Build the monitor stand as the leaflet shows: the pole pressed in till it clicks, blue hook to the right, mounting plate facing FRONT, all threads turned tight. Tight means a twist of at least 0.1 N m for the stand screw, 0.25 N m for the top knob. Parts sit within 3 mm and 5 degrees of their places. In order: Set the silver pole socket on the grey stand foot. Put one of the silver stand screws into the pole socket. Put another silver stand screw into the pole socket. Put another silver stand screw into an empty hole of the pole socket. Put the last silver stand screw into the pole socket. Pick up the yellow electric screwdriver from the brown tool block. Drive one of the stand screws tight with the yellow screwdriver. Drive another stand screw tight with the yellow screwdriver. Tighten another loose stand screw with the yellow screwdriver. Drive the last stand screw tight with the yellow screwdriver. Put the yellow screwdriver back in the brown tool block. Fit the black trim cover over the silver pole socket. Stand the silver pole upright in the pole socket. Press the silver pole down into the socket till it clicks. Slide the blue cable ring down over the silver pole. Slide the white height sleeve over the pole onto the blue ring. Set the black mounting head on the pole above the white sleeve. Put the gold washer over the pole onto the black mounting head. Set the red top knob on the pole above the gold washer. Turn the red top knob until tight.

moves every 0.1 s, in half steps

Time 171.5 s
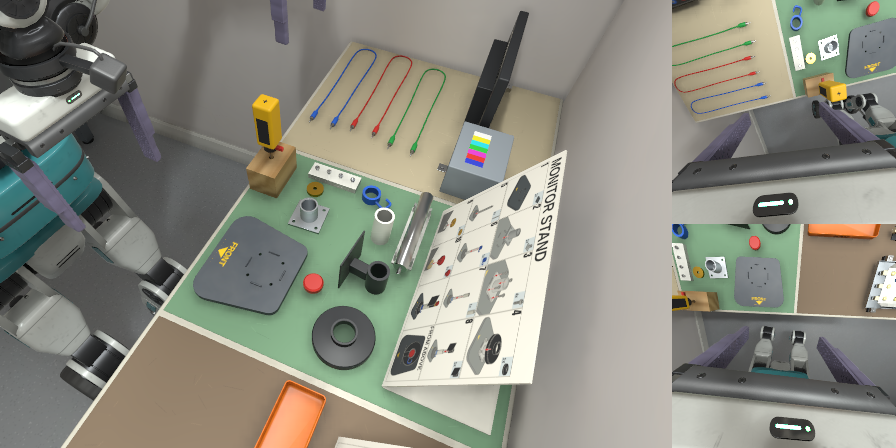C555 R430613342500600500451500413128e384564286 L489613447500600500451500413128e424562482

hold
R500494500 L500494500
R500480500e500482500 L500480500e500482500
R500468500e500466500 L500468500e500466502
R500464500e500460498 L500464500e500462502
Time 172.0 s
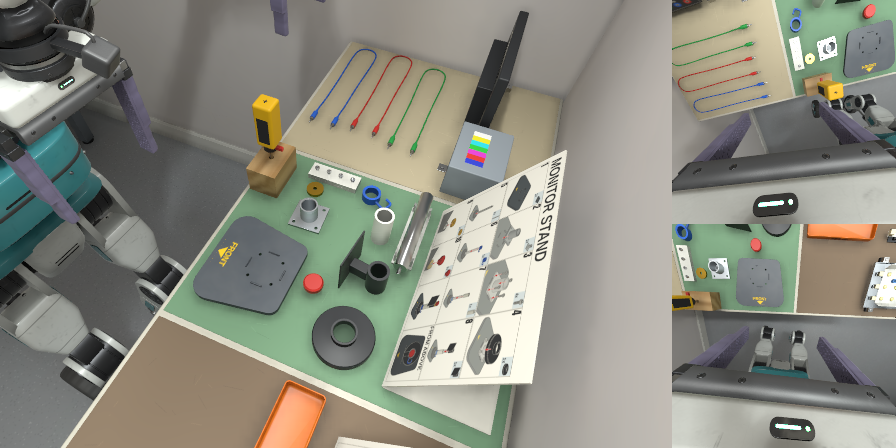C555 R430609342500600500451500413128e384560286 L489609447500600500451500413128e424558482

R500474500e500472498 L500474500e500472502
hold
hold
hold
hold
hold
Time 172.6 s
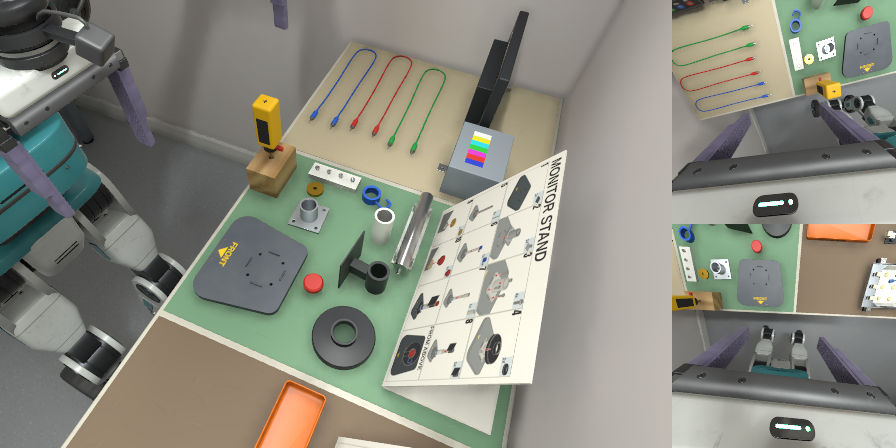C555 R430605342500600500451500413128e384556286 L489605447500600500451500413128e424555482

B501500501
B510500506
B525500515
B540501523
L506504498 B550501529
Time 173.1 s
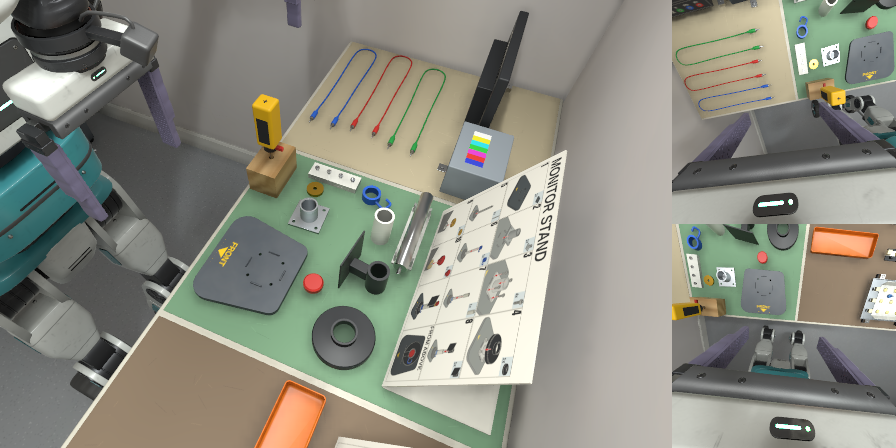C555 R443605341500600500456500410128e396556283 L496605449500600500456500410128e428555480

L502502502 B554502533
B553502533
B547501528
B535500521
B520500512
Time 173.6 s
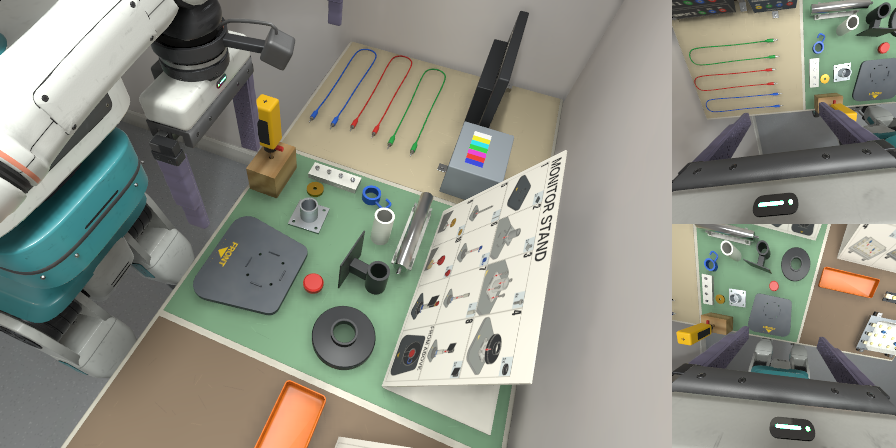C555 R470606340500600500466500406128e430556278 L511606453500600500466500406128e441555477

L496498499
hold
L498498500
hold
hold
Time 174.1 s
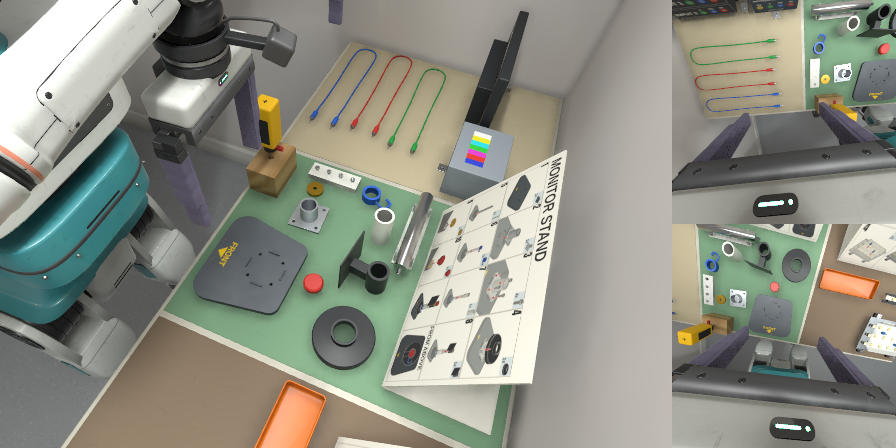C555 R469605341500600500466500406128e432556278 L511605453500600500466500406128e441555477

hold
hold
R498488498
R498474489e486478500
R491462470e468466483
R482458447e455464466
